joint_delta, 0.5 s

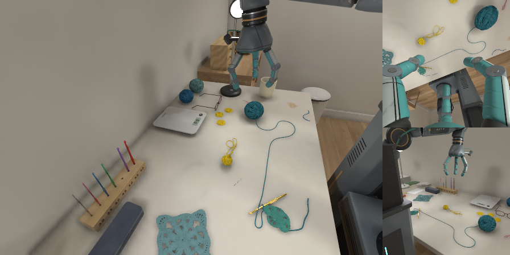R joints 115 31 53 -51 130 74, -173 -453 276, 0 15 -99, -55 83 12, 83, tips 0 -55 147, 40 23 146, -40 23 146. Torso joints 326. Camera 357 -421 512, -70 -34 -63, -38 92 -7

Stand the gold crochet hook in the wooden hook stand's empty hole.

R440424697583338368459t500520490i481488486m519488486
